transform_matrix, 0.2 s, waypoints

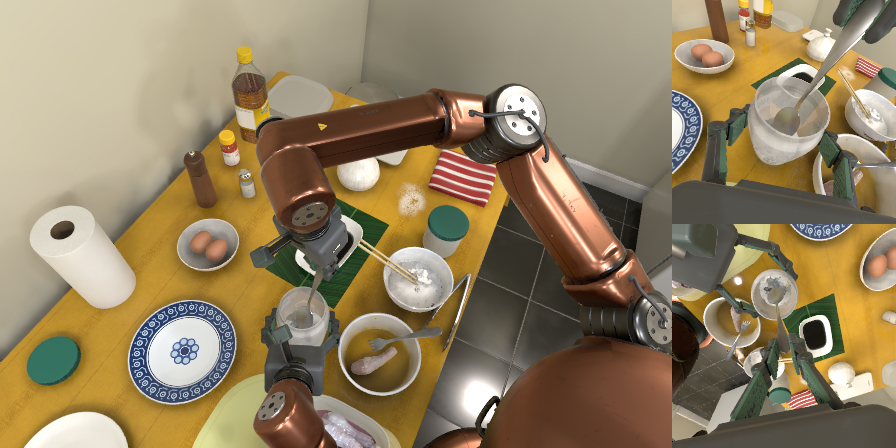R 621 -107 239, -4 -18 -98, 98 -21 0, 19. L 633 -55 99, 34 -74 -57, -91 -42 1, 99. Camera 452 228 928, 23 -51 -83, -89 -46 4
right matrix: 0.207 0.978 -0.039 0.621 0.961 -0.211 -0.182 -0.107 -0.186 0.000 -0.983 0.239; gripper: 0.019
left matrix: 0.246 -0.906 0.344 0.633 -0.518 -0.423 -0.744 -0.055 0.819 0.005 -0.573 0.099; gripper: 0.099

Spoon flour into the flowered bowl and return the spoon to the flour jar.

right matrix: 0.207 0.978 -0.042 0.624 0.956 -0.211 -0.204 -0.092 -0.209 0.002 -0.978 0.205; gripper: 0.000
left matrix: 0.245 -0.906 0.345 0.633 -0.517 -0.423 -0.744 -0.055 0.820 0.004 -0.573 0.099; gripper: 0.092
